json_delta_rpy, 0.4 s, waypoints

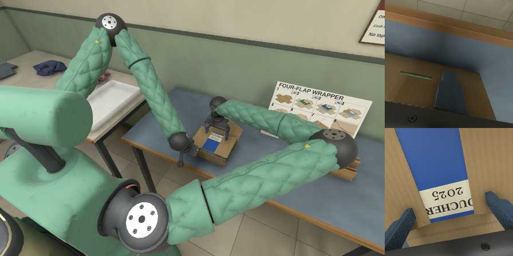R 688 -201 42, 1 0 -100, 6 100 0, 108. L 501 -143 63, 45 -2 -89, 4 100 0, 0. Base. Camera -29 -444 830, 63 35 -70, 45 -89 -4

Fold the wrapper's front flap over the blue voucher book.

{"right": {"position": {"x": -1.5, "y": -0.1, "z": -5.1}, "rotation": {"roll": 0.0, "pitch": 0.3, "yaw": 0.1}, "grip": 0.99}, "left": {"position": {"x": 14.0, "y": 27.9, "z": -20.1}, "rotation": {"roll": -12.6, "pitch": -2.9, "yaw": -6.8}}, "base": {"forward": -0.1, "left": 0.0, "turn_left": 0.0}}
